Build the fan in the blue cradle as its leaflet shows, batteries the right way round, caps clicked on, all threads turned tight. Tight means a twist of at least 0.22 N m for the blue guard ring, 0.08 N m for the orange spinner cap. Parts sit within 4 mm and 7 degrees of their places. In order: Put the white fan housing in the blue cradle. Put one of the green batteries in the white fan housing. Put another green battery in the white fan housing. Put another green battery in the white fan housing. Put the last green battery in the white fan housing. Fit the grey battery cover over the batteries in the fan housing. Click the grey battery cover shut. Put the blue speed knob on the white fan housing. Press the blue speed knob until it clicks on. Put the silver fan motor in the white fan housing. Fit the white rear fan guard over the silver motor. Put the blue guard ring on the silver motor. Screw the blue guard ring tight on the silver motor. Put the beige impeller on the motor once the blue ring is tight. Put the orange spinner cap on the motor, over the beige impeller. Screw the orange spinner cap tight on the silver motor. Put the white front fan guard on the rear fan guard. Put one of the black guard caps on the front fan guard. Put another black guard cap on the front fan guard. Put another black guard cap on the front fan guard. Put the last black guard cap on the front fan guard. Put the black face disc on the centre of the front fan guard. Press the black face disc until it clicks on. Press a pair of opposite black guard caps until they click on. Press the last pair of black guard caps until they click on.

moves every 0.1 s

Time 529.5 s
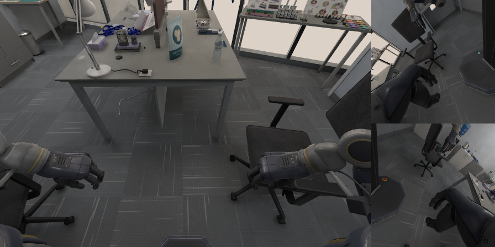C548 R555620294500600500402500517028t515525624i524568625m506568625r490540566l478539560e607613236 L426620294500600500402500482025t515473624i523434625m506433625r490460566l479461559e375575221 E500548

B500505500
B502502500
B506504500
B513508500
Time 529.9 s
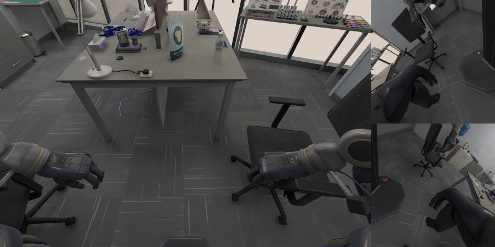C548 R555620294500600500402500517028t515525624i524568625m506568625r490540566l478539560e606613236 L426620294500600500402500482025t515473624i523434625m506433625r490460566l479461559e373575221 E500548

B519514500
B526518500
B532523500
B537526500
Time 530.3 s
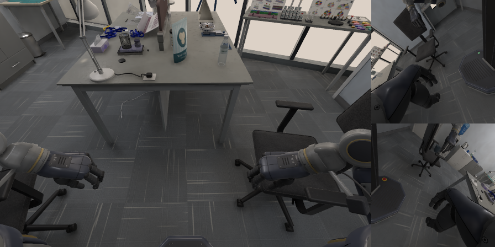C548 R555620294500600500402500517028t515525624i524568625m506568625r490540566l478539560e607613234 L426620294500600500402500482025t515473624i523434625m506433625r490460566l479461559e375575220 E500548

B542530500
B546532500
B550535500
B553537500
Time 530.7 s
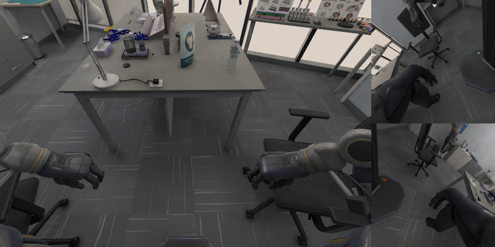C548 R555620294500600500402500517028t515525624i524568625m506568625r490540566l478539560e608613233 L426620294500600500402500482025t515473624i523434625m506433625r490460566l479461559e376575219 E500548

B555539500
B556540501
B557541501
B557541500
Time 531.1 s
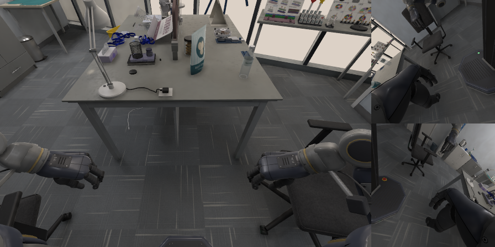C548 R555620294500600500402500517028t515525624i524568625m506568625r490540566l478539560e606613236 L426620294500600500402500482025t515473624i523434625m506433625r490460566l479461559e374575221 E500548

B557540500
B555538500
B552537500
B549535500
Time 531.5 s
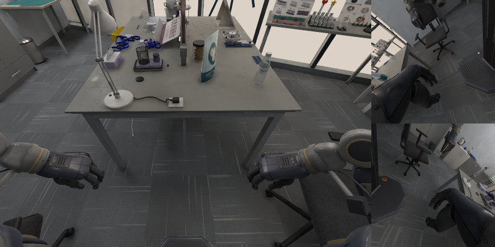C548 R555620293500600500402500517028t515525624i524568625m506568625r490540566l478539560e606613235 L426620293500600500402500482025t515473624i523434625m506433625r490460566l479461559e374575221 E500548

B545532500
B541529500
B536525500
B530521501
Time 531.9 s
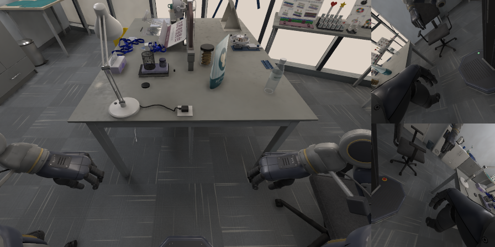C548 R555620293500600500402500517028t515525624i524568625m506568625r490540566l478539560e606613235 L426620293500600500402500482025t515473624i523434625m506433625r490460566l479461559e374575220 E500548

B524517501
B518513500
B511508500
hold
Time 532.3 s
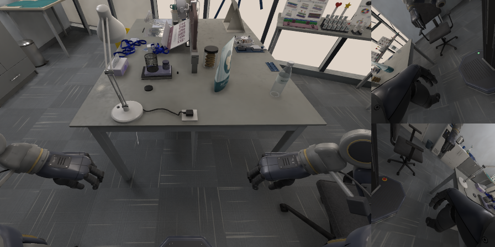C548 R555620293500600500402500517028t515525624i524568625m506568625r490540566l478539560e607613234 L426620293500600500402500482025t515473624i523434625m506433625r490460566l479461559e375575220 E500548

hold
hold
hold
hold
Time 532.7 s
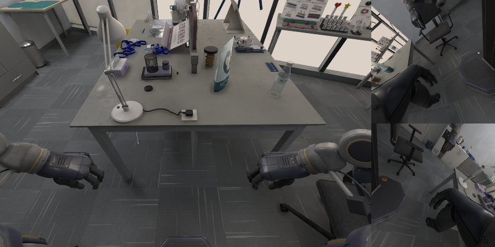C548 R555620294500600500402500517028t515525624i524568625m506568625r490540566l478539560e606613236 L426620294500600500402500482025t515473624i523434625m506433625r490460566l479461559e374575221 E500548

hold
hold
hold
R496497520500509500500
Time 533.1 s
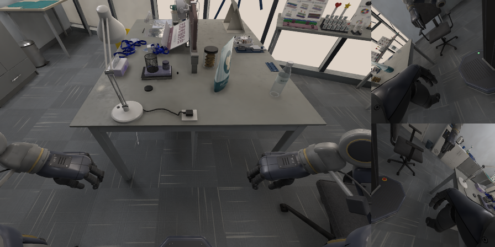C548 R555620295500600500402500519028t515525624i524568625m506568625r490540566l478539560e606613236 L426620294500600500402500482025t515473624i523434625m506433625r490460566l479461559e374575221 E500548

R492494543500518500500
R490494552500521500500
R490494551500522500500e506488537
R490493550501522500500e504486536
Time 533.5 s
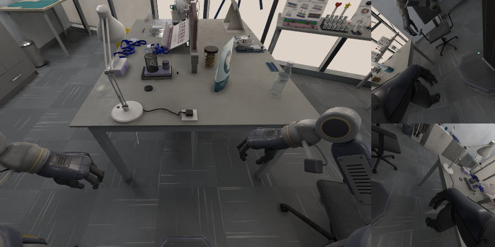C548 R550617317500600499413501549028t515525624i524568625m506568625r490540566l478539560e609609251 L426620294500600500402500482025t515473624i523434625m506433625r490460566l479461559e374575221 E500548

R490493550501522500500e500487537
R490495551501522500500e497488537
R490497551501522500500e494489537
R490501551501522500500e491490535
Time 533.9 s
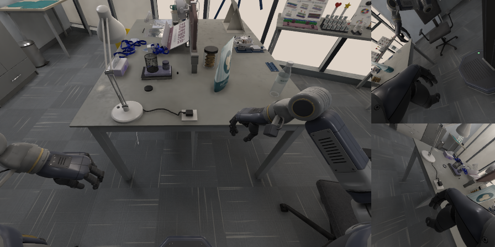C548 R546616339500600499433501574028t515525624i524568625m506568625r490540566l478539560e608603268 L426620294500600500402500482025t515473624i523434625m506433625r490460566l479461559e374575221 E500548

R490504551501522500500e487491534
R490505551501523500500e484491534
R490505551501523500500e482490535
R490506551501522499500e479490534
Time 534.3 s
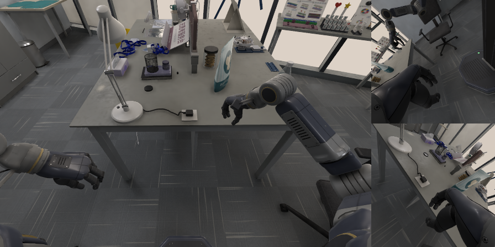C548 R541618362500600499461501592028t515525624i524568625m506568625r490540566l478539560e601598283 L426620293500600500402500482025t515473624i523434625m506433625r490460566l479461559e374575221 E500548

R491507550501522499500e475490533
R491509550502522500500e473489532
R491511549502521500500
R492511542501518499500
